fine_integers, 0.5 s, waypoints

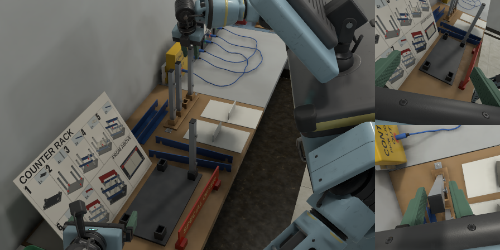R 467 -578 212, -7 -25 -97, -97 26 1, 36. L 551 266 264, 5 -91 -40, -100 -5 -1, 110. Base. Camera 294 826 986, 10 -78 -62, -99 -13 -1
46668,-57761,21164,17769,-23189,2268,3576,55088,26594,26400,15524,-14816,10186,11000,0,0,0

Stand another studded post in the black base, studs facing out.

46570,-57862,20833,17774,-23191,2272,0,55085,26606,26400,15523,-14816,10187,11000,-14,-13,0
